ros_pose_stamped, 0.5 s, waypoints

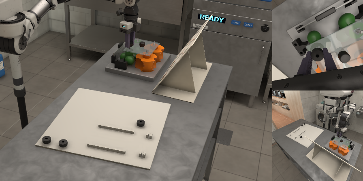R 623 381 1014, 1 0 -100, 24 97 0, 28. Base. Camera 1216 -1181 1760, -28 81 -52, 93 36 5
pose: {position: {x: 0.6231, y: 0.3806, z: 1.0142}, orientation: {x: 0.121, y: 0.993, z: 0.000, w: 0.003}}
gripper: {position: 0.0278}
base: {forward: 0.0000, left: 0.0000, turn_left: 0.000}

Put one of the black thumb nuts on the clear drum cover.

pose: {position: {x: 0.6231, y: 0.3806, z: 1.0023}, orientation: {x: 0.121, y: 0.993, z: 0.000, w: 0.003}}
gripper: {position: 0.0002}
base: {forward: 0.0001, left: 0.0000, turn_left: 0.000}
